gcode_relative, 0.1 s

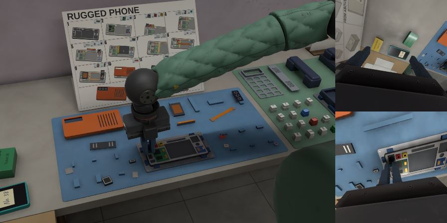R 670 -46 789, -1 -7 -100, -16 -98 7, 8. L 784 424 997, 0 0 -100, 0 -100 0, 110. Camera 34 266 1506, 67 -38 -64, -47 -88 4

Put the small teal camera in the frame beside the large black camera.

T1 G91 G1 X0.1 Y0.2 Z-0.6 A0.0 B0.0 C0.0 S7.3
